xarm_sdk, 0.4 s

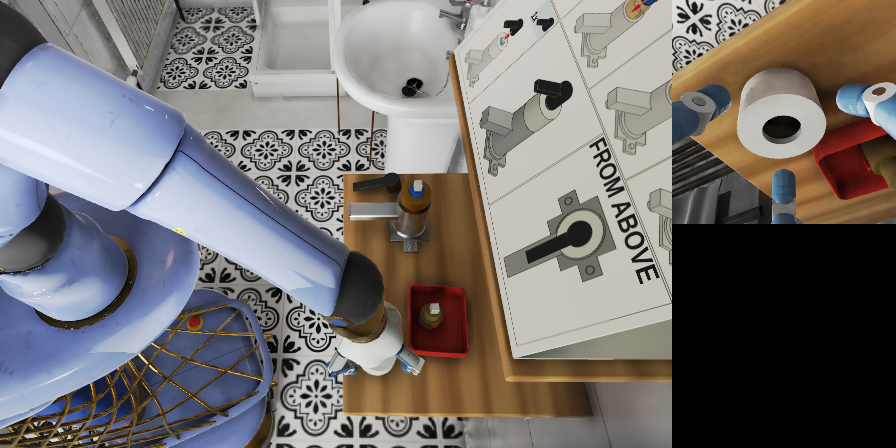R 439 -276 836, 17 -7 -98, 98 12 16, 76, tips 0 -46 146, 40 23 146, -40 23 146. Camera 335 -405 1486, 18 47 -86, 92 -39 -3
arm.set_servo_cartesian([439.0, -276.4, 836.5, 171.0, 5.3, 96.3])
arm.set_gripper_position(454)
arm.move_thumb(0.0, -46.1, 146.0)
arm.move_index(39.9, 22.7, 146.4)
arm.move_middle(-39.8, 22.9, 146.3)

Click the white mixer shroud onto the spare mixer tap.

arm.set_servo_cartesian([439.0, -275.4, 822.3, 170.9, 5.4, 96.3])
arm.set_gripper_position(456)
arm.move_thumb(0.0, -46.2, 146.1)
arm.move_index(40.1, 22.8, 146.5)
arm.move_middle(-40.0, 23.1, 146.3)
